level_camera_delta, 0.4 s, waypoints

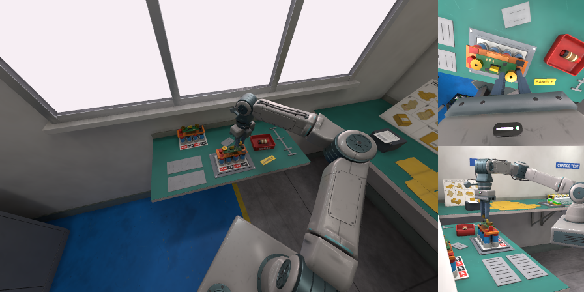R 107 556 492, -1 100 0, 83 1 56, 24. Base. Head 32 50. Camera 694, 0 76 65, 100 0 0

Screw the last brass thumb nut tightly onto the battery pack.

R500503500500500500494 B500500500
